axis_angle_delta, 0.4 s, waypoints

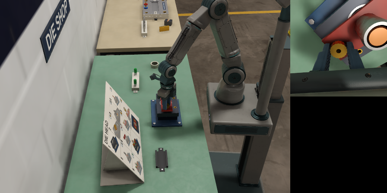R 400 151 109, 0 0 -100, -47 -88 0, 29. Base. Camera 365 1414 1155, 9 -78 -62, -100 -9 -3

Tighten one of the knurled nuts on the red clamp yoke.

position: 0.0 0.0 0.1; rotation: 0.01 -0.01 -1.00 55.0; gripper: 0.0
